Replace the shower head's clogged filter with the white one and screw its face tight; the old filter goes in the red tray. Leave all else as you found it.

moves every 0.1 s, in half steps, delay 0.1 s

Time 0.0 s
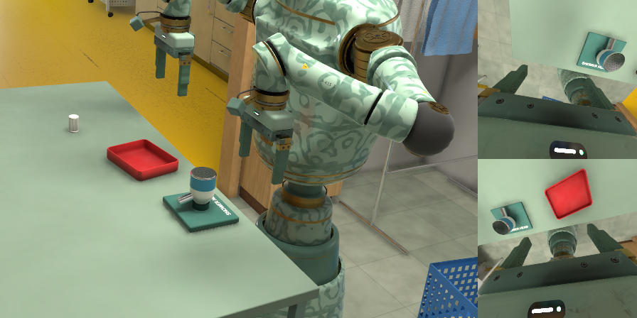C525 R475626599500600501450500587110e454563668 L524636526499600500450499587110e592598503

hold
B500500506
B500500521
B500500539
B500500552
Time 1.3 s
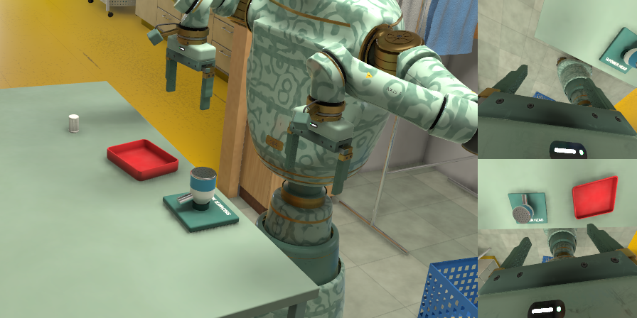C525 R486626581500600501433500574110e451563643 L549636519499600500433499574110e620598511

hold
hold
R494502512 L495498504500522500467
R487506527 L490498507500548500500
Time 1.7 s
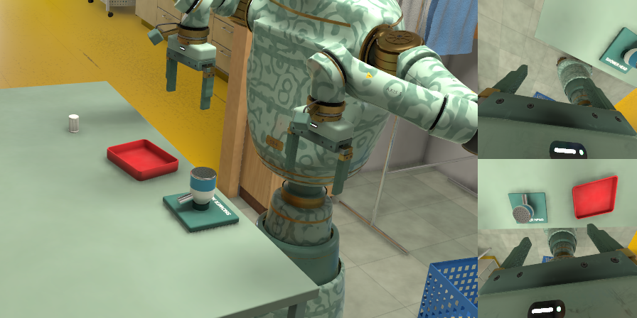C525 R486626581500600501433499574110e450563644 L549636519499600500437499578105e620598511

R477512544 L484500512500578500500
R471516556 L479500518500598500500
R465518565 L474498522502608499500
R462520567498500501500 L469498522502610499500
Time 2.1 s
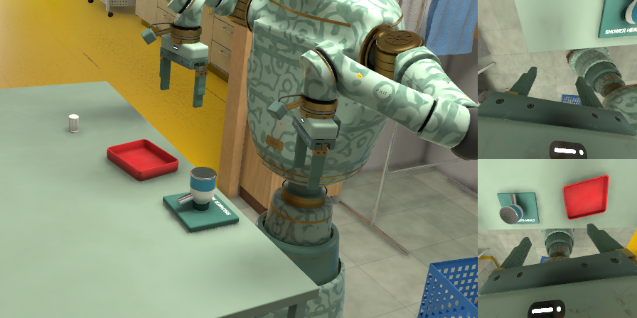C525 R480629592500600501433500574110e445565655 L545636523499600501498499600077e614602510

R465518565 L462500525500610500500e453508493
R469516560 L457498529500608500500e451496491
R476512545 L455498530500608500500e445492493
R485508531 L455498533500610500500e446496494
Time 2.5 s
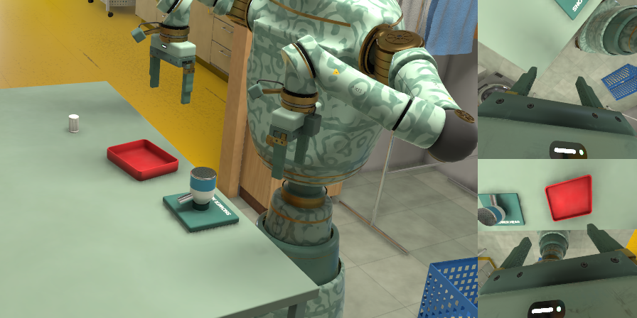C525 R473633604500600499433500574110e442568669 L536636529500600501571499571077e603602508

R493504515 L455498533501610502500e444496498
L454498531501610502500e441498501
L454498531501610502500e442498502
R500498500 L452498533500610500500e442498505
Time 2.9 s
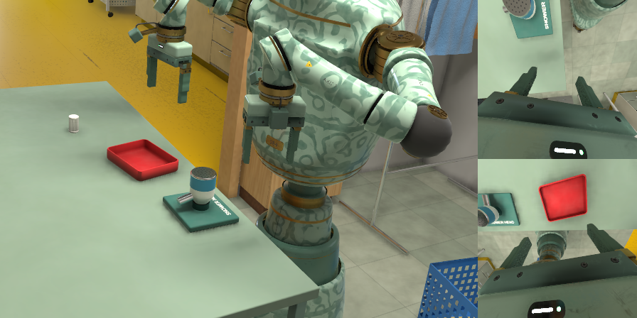C525 R472633606500600500433500574110e442568671 L526635536501600500600499498077e590601508

L452498533501608502500e440498509
L453498534501608502500e445500510
L455500533501610502500e447498512
L454498531501610502500e445500516
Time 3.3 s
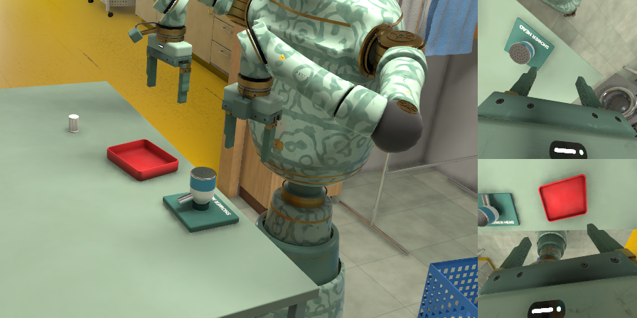C525 R472633606500600500433500574110e442568671 L516635543500600500568500427077e578601510

L455500533501610502500e446506517
L455502533501610502500e447508519
L458508531500610500500e454508519
L462510525500610500500e459506518
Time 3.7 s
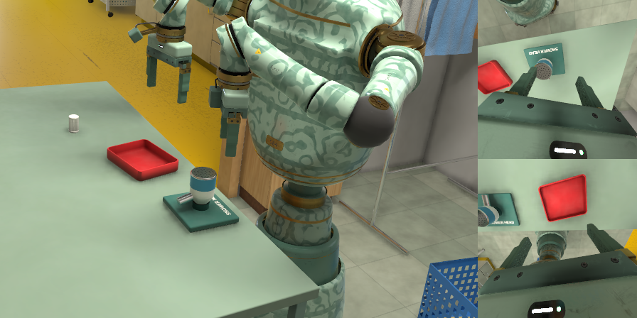C525 R472633606500600500433500574110e442568671 L506636549501600500494500400077e567602514

L469512522503610500500e466514518
L474514519503610500500e473524517
L479518515501610502500
L482522513501606502500
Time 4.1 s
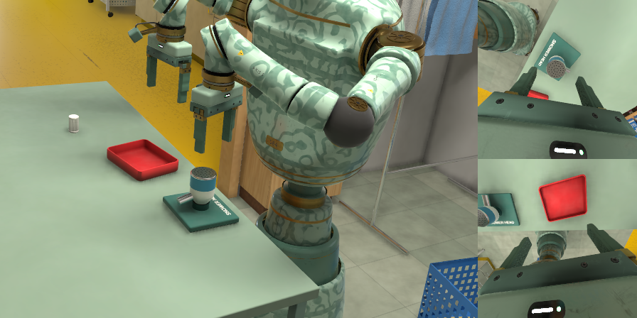C525 R472633606500600500433500574110e442568671 L500639553500600500424500435077e560607518

L487524509500586500500
L492522506500564500500
L496518505500534500500
L500512503
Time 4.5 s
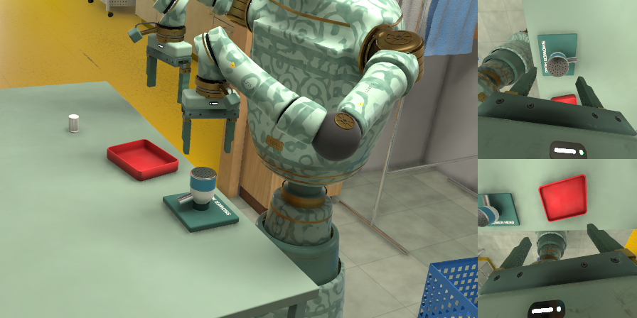C525 R472633606500600500433500574110e442568671 L498644555500600500402501478077e558615522

L501506502
L503502500500500500500
hold
hold
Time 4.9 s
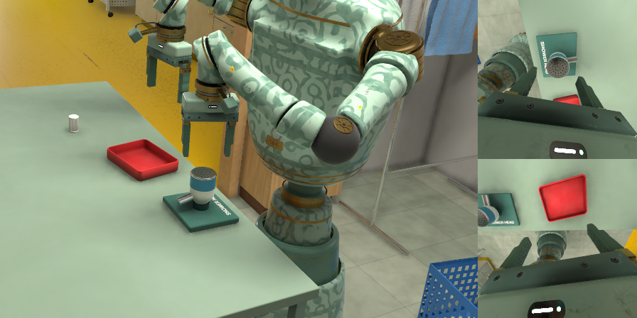C525 R472633606500600500433500574110e442568671 L498645555500600500402500478077e558616522

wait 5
L500510503
L500524503
L500538503
L500544503
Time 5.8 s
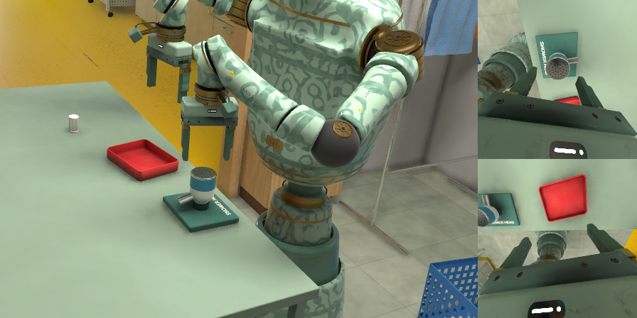C525 R472633606500600500433500574110e442568671 L498648555501600500402501478077e558618523

L500546503
L501544502
L501538502
L501528502e506534518
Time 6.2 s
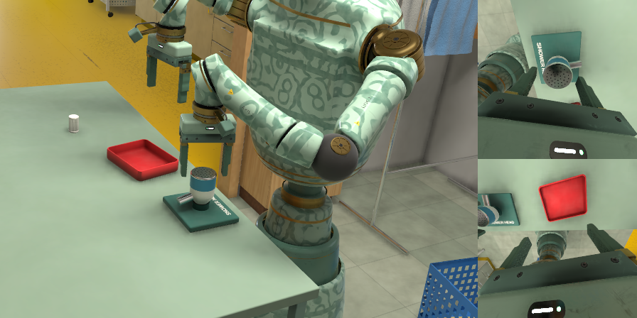C525 R472633606500600500433500574110e442568671 L498658556501600500402501478077e560627526

L500516500
L500506500
hold
hold
L501500502500500500460
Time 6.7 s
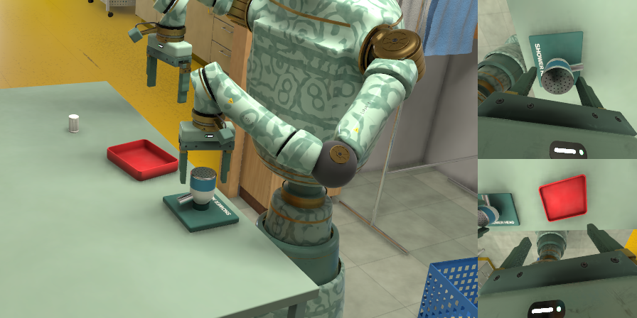C525 R472633606500600500433500574110e442568671 L498661555500600500402500478077e561631529

L501500502500500500460
L501500502500500500460
L501498502500500500490
L501498502500500500490
L501498502500500500490
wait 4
L501500502500490500500
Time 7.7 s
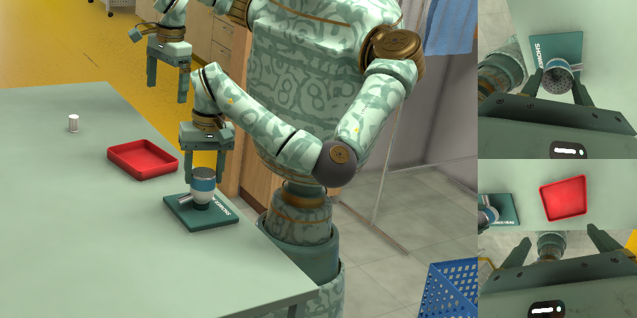C525 R472633606500600500433500574110e442568671 L498661555500600500402500478055e561631529

L501502502500476500500
L501502502500460500500
L501504502498446501500
L501504502498422501500
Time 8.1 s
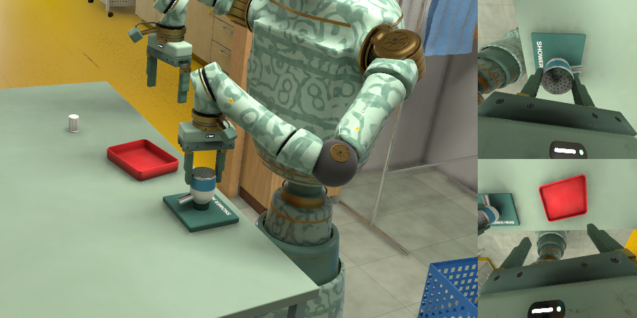C525 R472633606500600500433500574110e442568671 L498661555500600500408501460055e561629528

L501504502498402501500e504480485
L503504500498392501500
L504504502498390501500
L504504502497390500500e502476486
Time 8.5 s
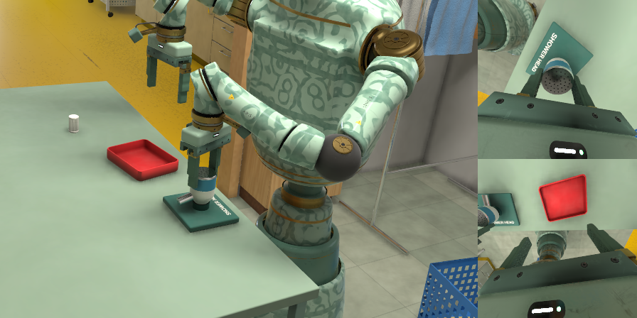C525 R472633606500600500433500574110e442568671 L498661555500600501456501410055e561624524

L504504502497390500500
L504504502497390500500
L504504502497390500500
L504504502497390500500e499476491
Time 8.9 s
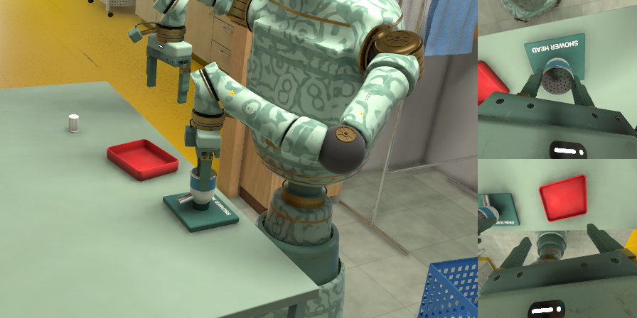C525 R472633606500600500433500574110e442568671 L498661555499600501533501406055e562618521

L504504505497390500500
L504504505498390497500
L504504505498390497500
L504504505498390497500e496476495
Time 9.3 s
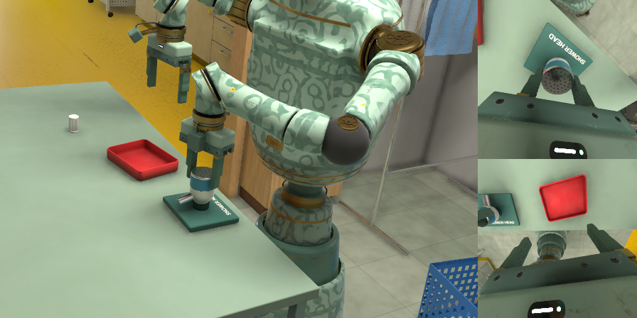C525 R472633606500600500433500574110e442568671 L498661555499600501590501457055e562612519

L504504505499390498500
L504504505499390498500
L502504506499390498500
L502504506500390497500
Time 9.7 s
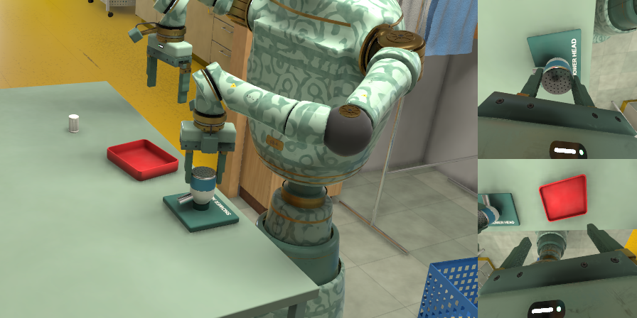C525 R472633606500600500433500574110e442568671 L498661555499600500594501534055e561606518

L501504504500390497500
L501504504500390497500e494478499
L501504504499390498500
L501504504499390498500
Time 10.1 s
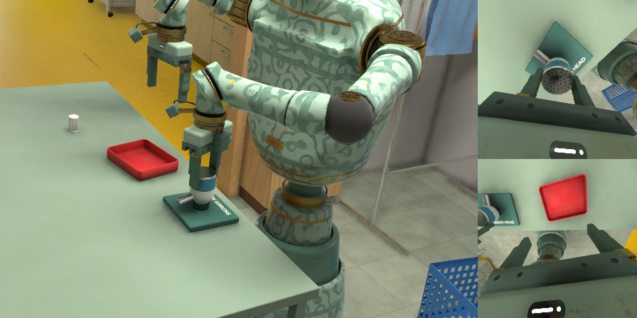C525 R473633606500600500433500574110e442568671 L498661555499600500541501591055e560601517

L501504504499390498500
L500504503500390500500
L500504503500388500500
L500504503499388498500e494480502
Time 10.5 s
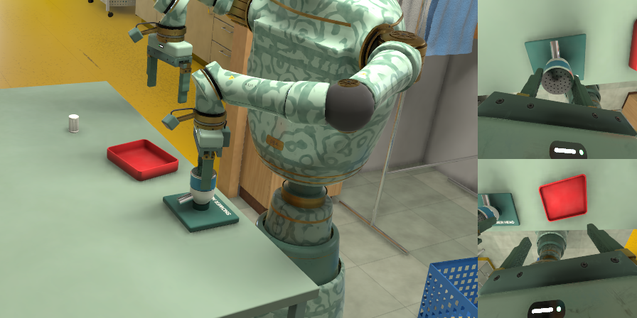C525 R472633606500600500433500574110e442568671 L498661555499600500464500593055e559594517

L500504503499390498500
L501504502499392498500
L501502502499394498500
L501502502499412498500
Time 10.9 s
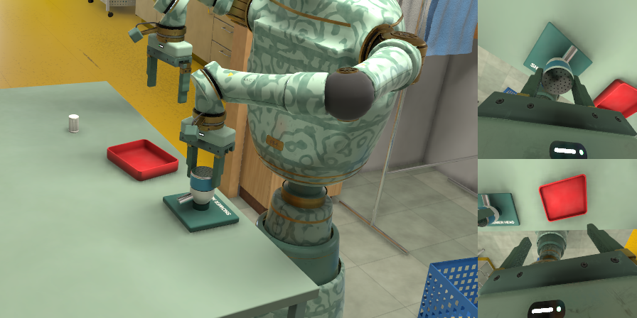C525 R472633606500600500433500574110e442568671 L498661556500600500408500540055e558589518

L501502502499436498500
L501504502499464498500
hold
hold
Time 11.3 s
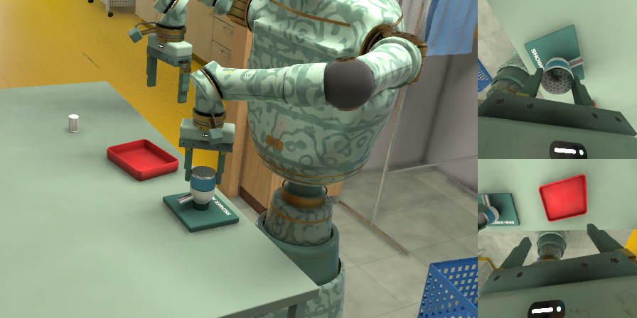C525 R472633606500600500433500574110e442568671 L498661556500600500400500502055e558586518

hold
L501502502499506498516
L501500502499514498500
L501500502499530498500
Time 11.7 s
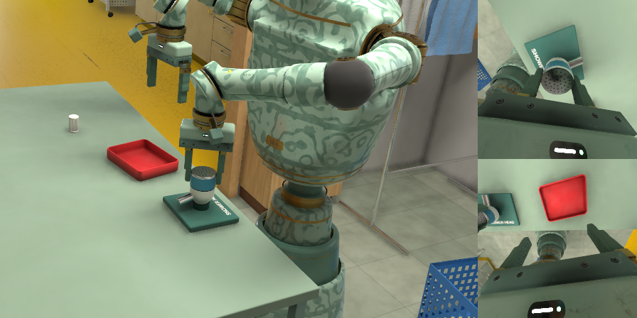C525 R472633606500600500433500574110e442568671 L498661556500600500400500506071e558587518

L500498500500550500500
L500498500500576500500
L502500499500596500500
L500500500500606500500
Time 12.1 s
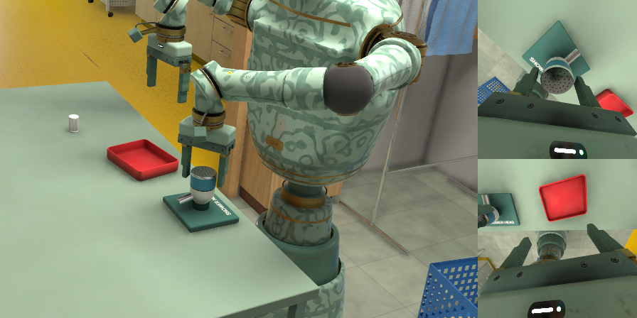C525 R472633606500600500433500574110e442568671 L498661556500600500416500554071e558590518

L501500502502610499500e508536497
L501500502502610499500
L500500500500610500500
L500500500500610500500
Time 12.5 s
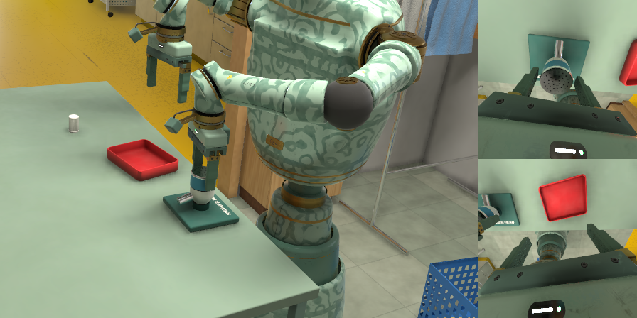C525 R472633606500600500433500575110e442568671 L498661556500600500481500598071e559597518

L500498500500610500500
L503500500500608500500
L503500500500608500500
L500500500502610499500e502532503
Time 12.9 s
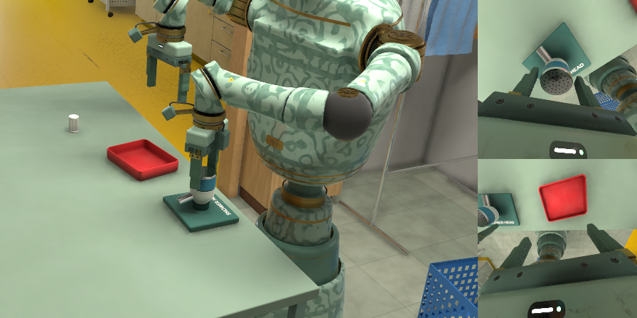C525 R472633606500600500433500574110e442568671 L498661556500600500548500588071e560601518

L500500500502610499500
L500500500500610500500
L500498500500610500500
L501500502500610500500
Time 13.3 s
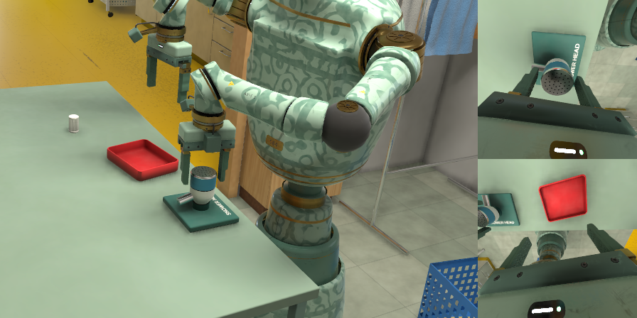C525 R472633606500600500433500574110e442568671 L498661556500600500599500516071e561608519

L501500502502608499500e503534508
L501500502502608499500
L500500500500610500500
L500500500501610502500
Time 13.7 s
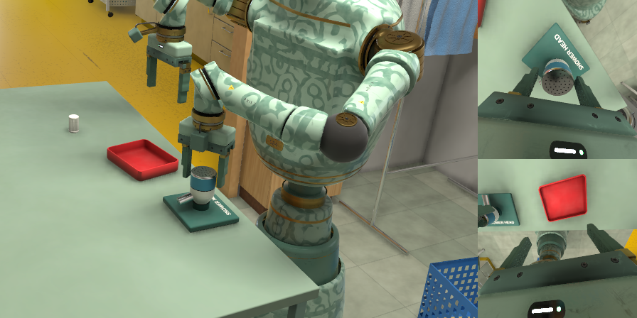C525 R472633606500600500433500574110e442568671 L498661556500600500581500441071e561614520

L501500502503606500500
L501498502500586500500
L500498500500562500460
L500500500500530500460
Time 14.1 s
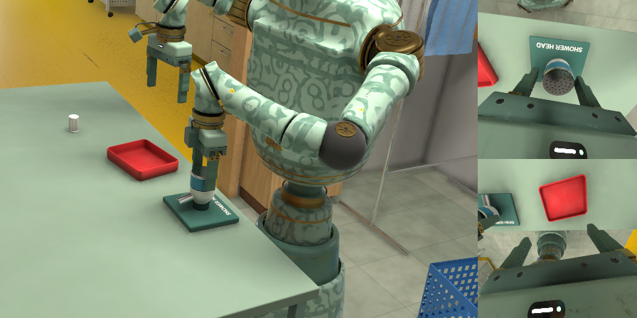C525 R472633606500600500433500574110e442568671 L498661556500600500530500405063e561618522

L501500502500498500460e500508503
L501500504500470500490
L501498504500450500490
L501498504500424500490
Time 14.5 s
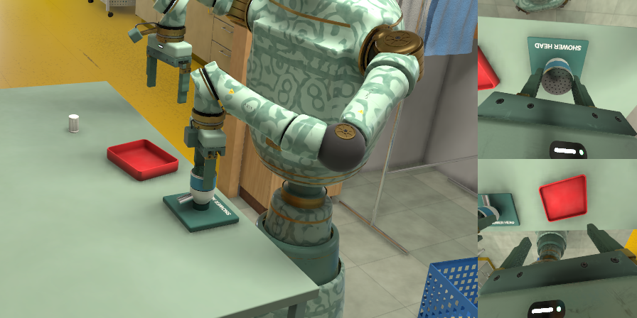C525 R472633606500600500433500574110e442568671 L498661555500600500544500410055e561618521

L501498504498400501500
L501498504498390501500e499474491
L501498504498388501500
L501498504498388501500
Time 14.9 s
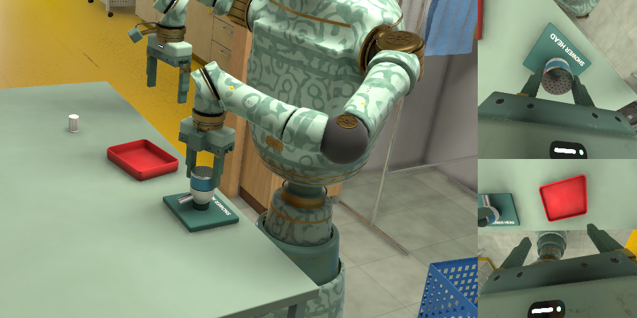C525 R472633606500600500433500574110e442568671 L498661555500600500593500463055e561613519

L501498504497388500500
L501498504497388500500
L501498504500388500500e498474497
L501498504500386500500
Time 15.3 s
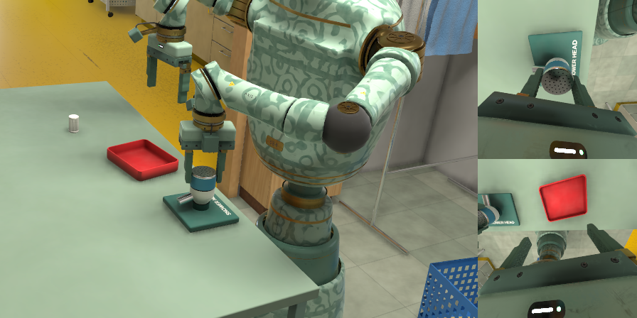C525 R472633606500600500433500574110e442568671 L498661555500600500591500541055e561606518

L501498504500386500500
L501498504497388500500
L501498504497388500500
L501498504497388500500e494476499
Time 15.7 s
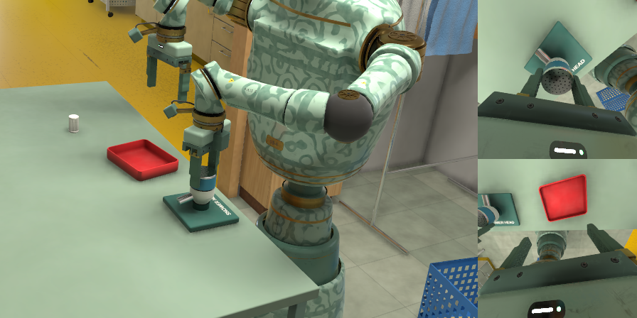C525 R472633606500600500433500575110e442568671 L498660555500600500534500594055e560600517

L501498504498388501500
L500498503497388500500
L500498503497388500500
L500498503497386500500
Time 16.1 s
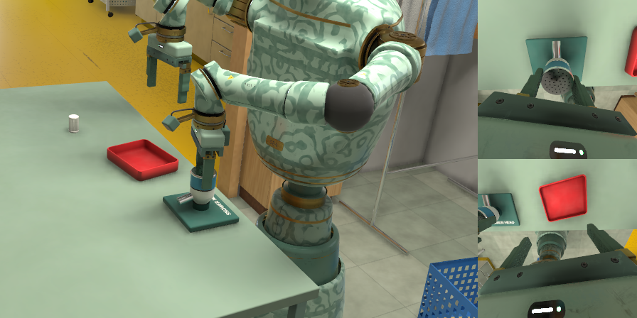C525 R472633606500600500433500574110e442568671 L498660555500600501457499590055e559595517

L500498503497386500500
L500498503496388498500
L500498503496392498500
L500498503496410498500
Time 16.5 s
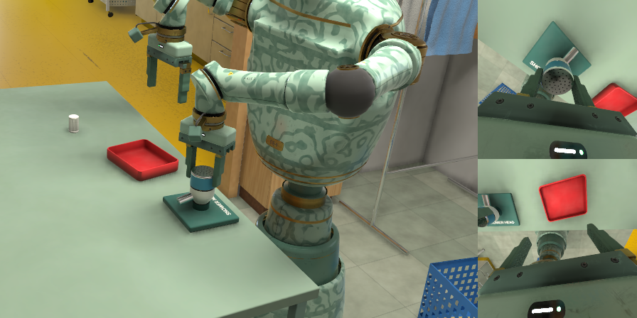C525 R472633606500600500433500574110e442568671 L498660555499600501405499532055e559588518

L501498502498434497500e492484506
L502498503499462498500
hold
hold
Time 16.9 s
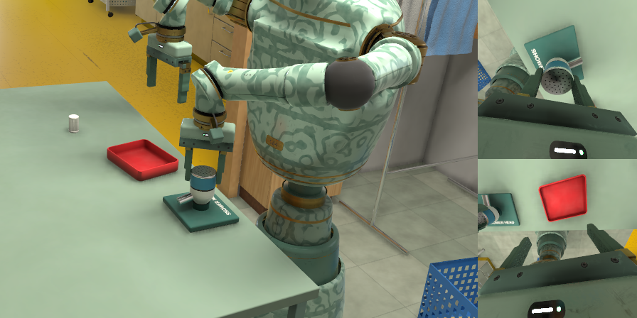C525 R472633606500600500433500575110e442568671 L498660555499600500400499502055e558586518

hold
L501498504500504497516
L501498504500512497500
L501498502499530498500
L502500499499548498500
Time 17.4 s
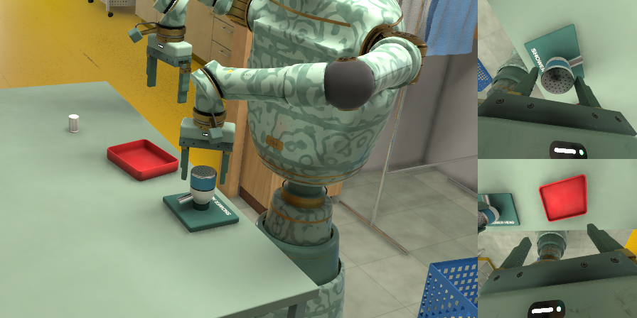C525 R472633606500600500433500575110e442568671 L498660556500600501400500509071e558587518

L502500499499574498500
L500500500500596500500
L500500500502608499500
L501500502502610499500
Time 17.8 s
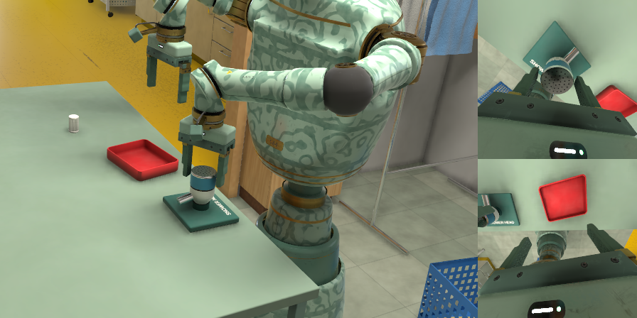C525 R472633606500600500433500574110e442568671 L498660556500600500422500562071e558591518

L501500502500610500500
L500500500500610500500
L500500500502610499500e504532499
L500498500502608499500
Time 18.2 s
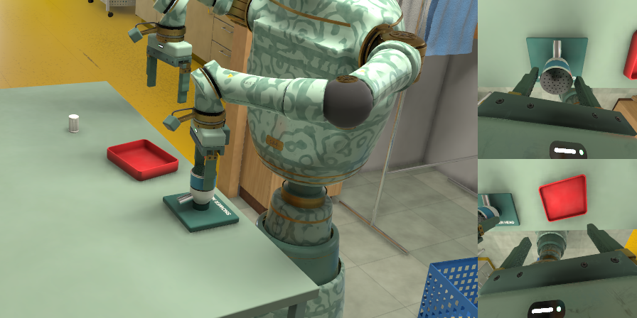C525 R472633606500600500433500574110e442568671 L498660556500600500491500600071e559597517

L503500500501608502500
L503500500501610502500
L500500500500610500500
L500498500500608500500e502532506
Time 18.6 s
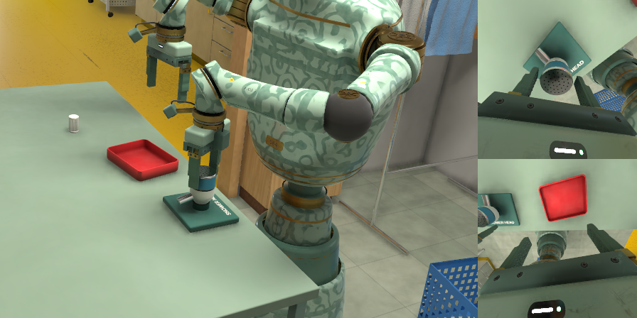C525 R472633606500600500433500574110e442568671 L498660556500600500557500582071e560602517

L500498500500608500500
L501500502500610500500
L501500502500610500500
L501500502502610499500
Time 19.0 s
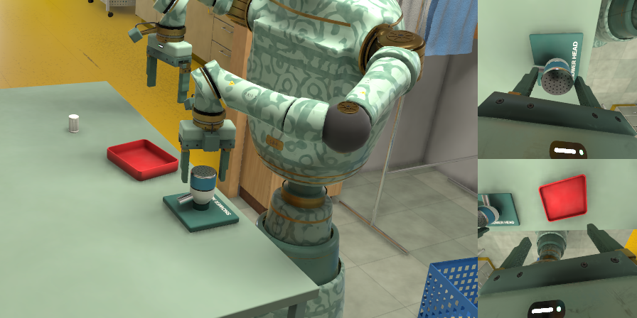C525 R472633606500600500433500575110e442568671 L498660556500600500600500507071e561609519

L500500500502610499500e501532509
L500500500500610500500
L501500502500608500500
L501500502500604500500
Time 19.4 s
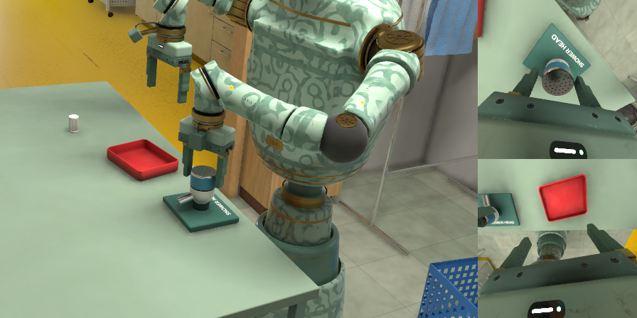C525 R472633606500600500433500574110e442568671 L498660556500600500574500433071e561615521

L500498500501588502500
L500500500501564502460
L500500500500528500460
L501500504502498499460e497504502
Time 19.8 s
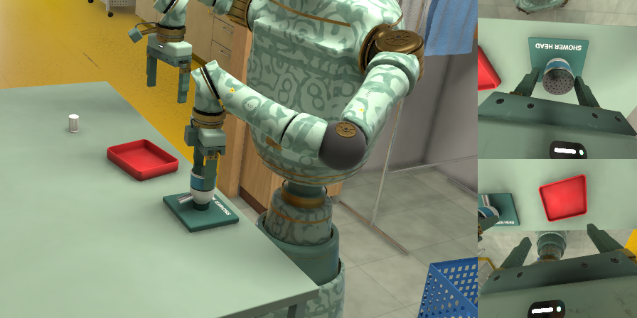C525 R472633606500600500433500574110e442568671 L498660555500600500527500404055e561618522

L501498504500472500490e499498498
L501498504500450500490
L501498504500422500490
L501498504500400500500
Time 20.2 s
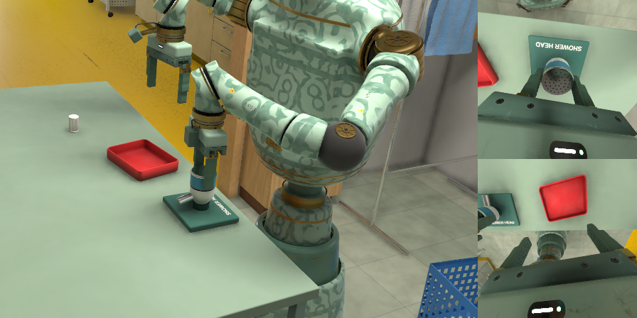C525 R472633606500600500433500574110e442568671 L498660555500600500543500410055e561618521

L501498504500390500500e499472491
L501498504500388500500
L501498504498388501500
L501498504497388500500
